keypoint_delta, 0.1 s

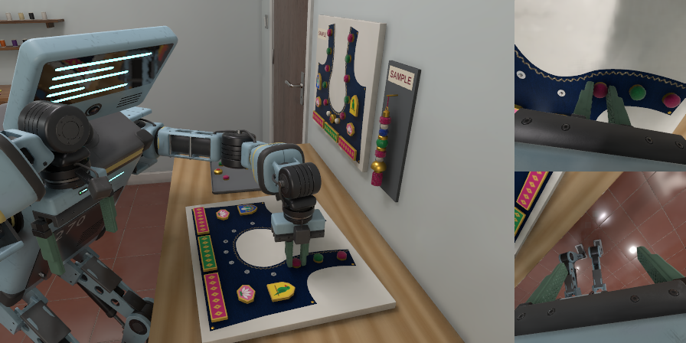R -295 372 502, 0 100 0, -36 0 -93, 110. L 83 555 679, 0 100 0, 99 0 15, 22. Base. Camera 590, -1 43 90, 100 1 0

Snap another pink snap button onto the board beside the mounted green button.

R501500500 L500497500479500497521500503 B500500500
